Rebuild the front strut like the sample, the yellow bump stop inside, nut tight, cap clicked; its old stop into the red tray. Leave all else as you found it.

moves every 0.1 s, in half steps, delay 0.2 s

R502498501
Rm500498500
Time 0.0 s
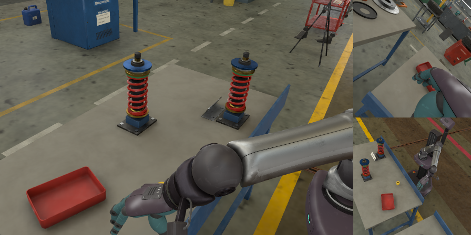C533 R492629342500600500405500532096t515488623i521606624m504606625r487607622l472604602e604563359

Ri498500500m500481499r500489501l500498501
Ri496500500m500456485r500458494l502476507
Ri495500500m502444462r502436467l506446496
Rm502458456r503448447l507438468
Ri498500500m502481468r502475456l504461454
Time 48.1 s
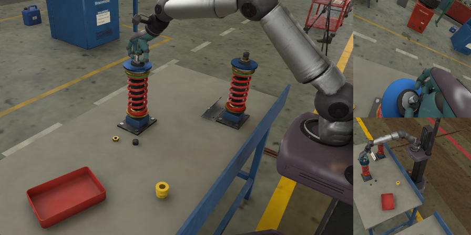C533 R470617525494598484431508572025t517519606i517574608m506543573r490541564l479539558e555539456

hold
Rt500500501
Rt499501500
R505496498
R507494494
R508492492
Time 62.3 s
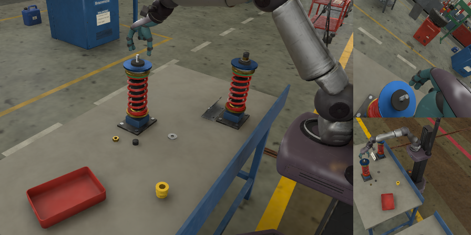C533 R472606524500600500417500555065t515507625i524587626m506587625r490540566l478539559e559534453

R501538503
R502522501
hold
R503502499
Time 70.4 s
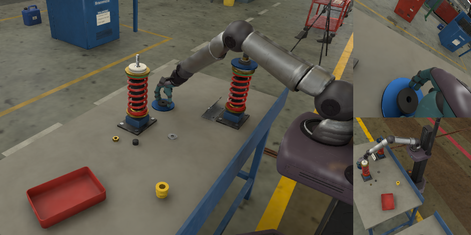C533 R497682565500600500435500576062t515508624i523585626m506585626r490540566l478539560e555574490

R503426499e500454478
R503396499e502438470
R503372499e505426463
R502358496e507422457
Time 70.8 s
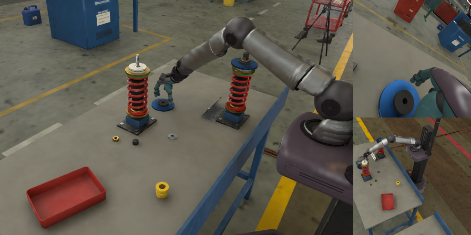C533 R497675565500600501435499576085t515497624i524597626m506598625r490540566l478539560e556567487

R499356493500498500500e508424456
R489362480500496500500e507430453
R480372465500492500500e506436450
R465386444500488500500
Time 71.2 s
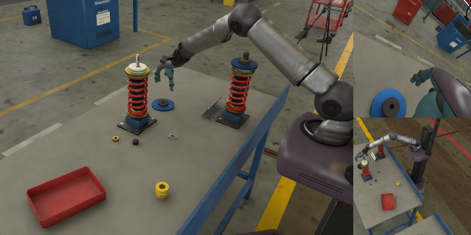C533 R497653565500600501435499576086t515496624i524597626m506598625r490540566l478539560e557555480

R454398424500486500500
R443410408498482499500
R435418396498480499500
R433422393498480499500
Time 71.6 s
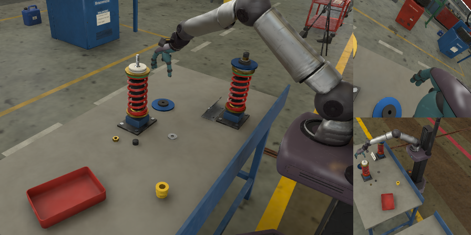C533 R491636556499600501430499572086t515496624i524597626m506598625r490540566l478539560e558545471

R432424390500480500500
R434430394500480500500
R438440400500480500500
R447460414498482499500
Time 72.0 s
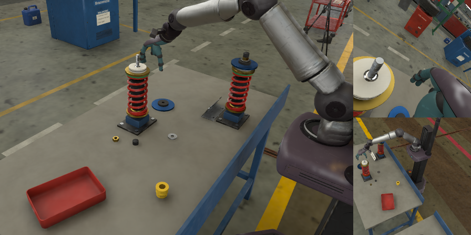C533 R480624540500600500423499564086t515496624i524597626m506598625r490540566l478539560e558539461

R459480433498486499500
R474502454
R485514474
R494518489500498500500
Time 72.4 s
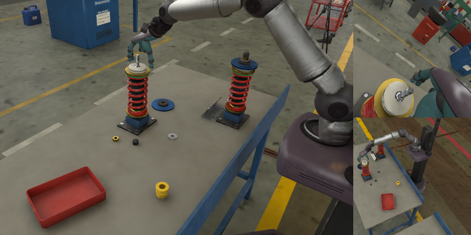C533 R472618527500600500417500556086t515496624i524597626m506598625r490540566l478539560e557537455

R500514496
hold
hold
hold
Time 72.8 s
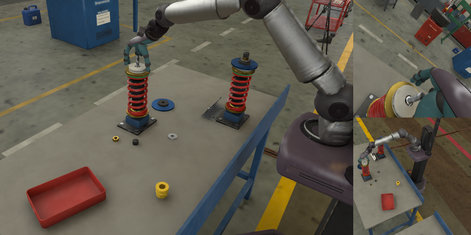C533 R470620524500600500416500555086t515496624i524597626m506598625r490540566l478539560e556538455

Rt500506500i500495500m500494500
Rt500512500i500489500m500488500
Rm500488500
Rt500511500i500490500m500488500
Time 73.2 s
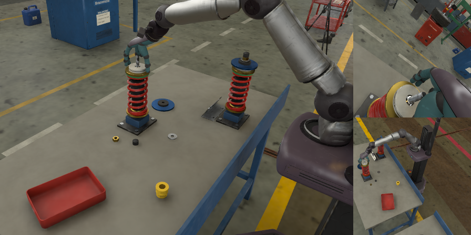C533 R470620524500600500416500555075t515502625i523592626m506592625r490540566l478539560e556538455

Rt500511500i500490500m500489500
Rt500503500i500500499m500499500
Rt500510500i500499500m500497499r500500498l501501498
Rt501517499i499496500m500494498r500500497
Rt501517499i499494500m500492498l501501497
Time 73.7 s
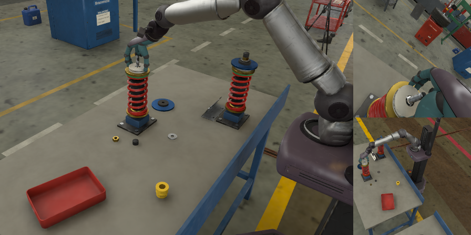C533 R470620524500600500416500555062t515508625i524585625m506585626r490540566l478539559e556538455

Rt501517498i499491499m500490498r500500497
Rm500489498r500500497l500500498
Rl500500498
Ri500492500r500500497l500500498
hold
Rt500518498m500491499r500501497l500501498
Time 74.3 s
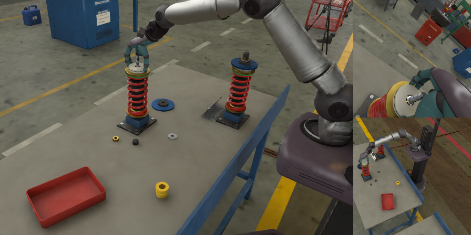C533 R470620524500600500416500555060t515509624i523584625m506584625r490540560l479540554e556538455

hold
hold
Rr500501498l500501498
hold
R504496502
Rm500490498r499501499
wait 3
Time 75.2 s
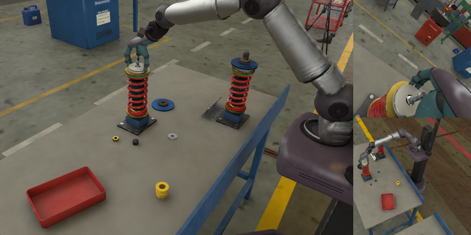C533 R471620524500600500416500555060t515510624i524584625m507584625r490543556l478542551e556538455

R503492499
R503486499e496500494
R503470499e499496491
R502456501e504492491
R502436501e508488491
R504422502
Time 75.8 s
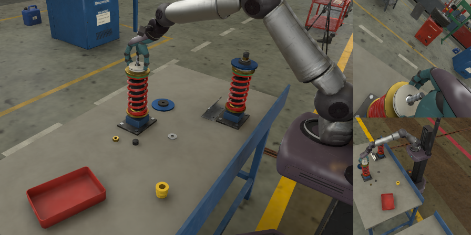C533 R471618524500600500416500555060t515510624i524584625m507584625r490543556l478542551e557537454

R506408501
R512404498
R524418495500502500500
R540440489
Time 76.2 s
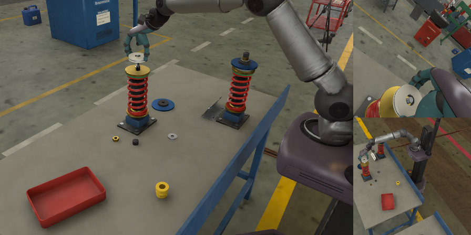C533 R471606524500600500416500555060t515510624i524584625m507584625r490543556l478542551e559534453

R564480482500504500500
R584518477500506500500t502517499
R601552471500508500500
R611572469500508500500
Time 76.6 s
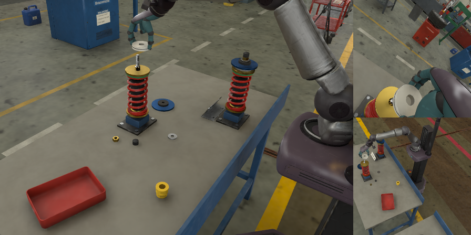C533 R477598523500600500417500556060t515510624i524584625m507584625r490543556l478542551e566528449

R614582466500508500500
R617586465500510500500
R619588466500510500500
R619588466500510500500
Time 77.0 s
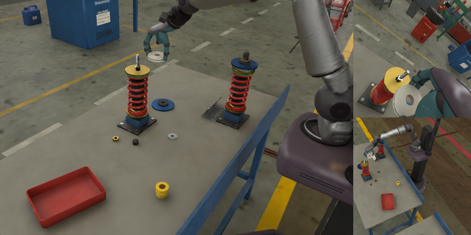C533 R493609518500600500420500560060t516509625i524584625m507584625r490543556l478542551e575521445

R619588466498508499500
R618588468498508499500
R611590469498508499500t500518498
R601594471501508498500
